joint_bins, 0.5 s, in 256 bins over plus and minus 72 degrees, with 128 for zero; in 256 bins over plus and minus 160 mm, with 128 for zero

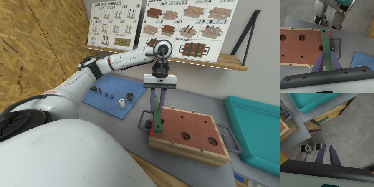R joints 125 72 -101 125 -68 102 -110, 330 -300 197, 0 0 -100, -26 -97 0, 20. L joints 85 52 -70 105 -76 106 -82, 402 222 144, -16 -14 -98, -66 75 1, 28. Torso joints 297. Base. Head 45 38. Camera 131 61 479, 56 55 -61, 70 -71 0

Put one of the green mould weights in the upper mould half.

128 128 128 128 128 128 128 40 132 103 119 114 125 124 121 0 129 128 128 128 128 128
